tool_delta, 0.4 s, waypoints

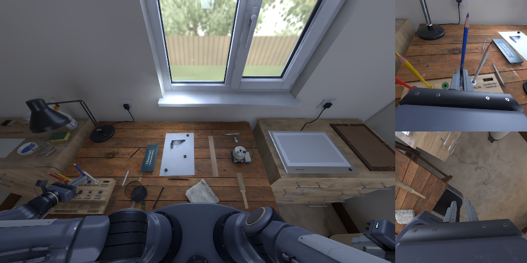R 472 497 -12, 0 100 0, 65 0 -76, 22. L -595 681 254, 18 52 83, 98 0 -21, 6. Base. Head 0 50. Camera 779, 0 77 64, 100 0 0

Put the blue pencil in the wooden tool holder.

R500500500 L484500498500517500494 B500500500
